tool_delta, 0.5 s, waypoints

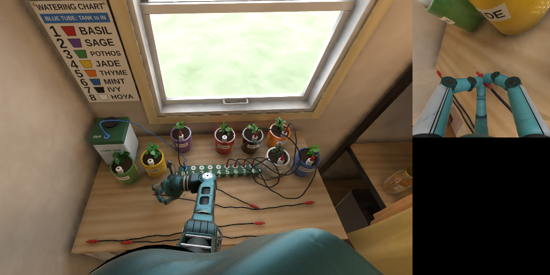R -204 819 342, -69 72 2, 72 69 -3, 2, tips 0 -5 145, 10 6 150, -10 6 150. Base. Head -40 52. Camera 867, 0 78 62, 100 0 0

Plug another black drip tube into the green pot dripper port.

R500495495500500500524t500500499i464480466m535480467 B500500500 E500500
